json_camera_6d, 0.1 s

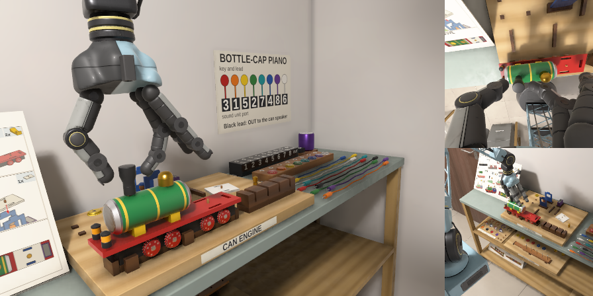R -143 26 448, 5 98 18, 84 -14 53, 39, tips 0 -33 175, 30 118 162, 0 30 178, -30 118 163. Camera 280, -6 -98 -19
{"arm": {"position": [-0.143, 0.026, 0.448], "rotation": [-0.546, -0.127, 0.828, 0.836, -0.142, 0.530], "gripper": 0.039, "thumb": [0.000, -0.033, 0.175], "index": [0.030, 0.118, 0.162], "middle": [0.000, 0.030, 0.178], "ring": [-0.030, 0.118, 0.163]}}

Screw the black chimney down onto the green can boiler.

{"arm": {"position": [-0.143, 0.026, 0.448], "rotation": [-0.546, -0.127, 0.828, 0.836, -0.142, 0.530], "gripper": 0.039, "thumb": [0.000, -0.032, 0.175], "index": [0.030, 0.124, 0.157], "middle": [0.000, 0.030, 0.178], "ring": [-0.030, 0.124, 0.157]}}
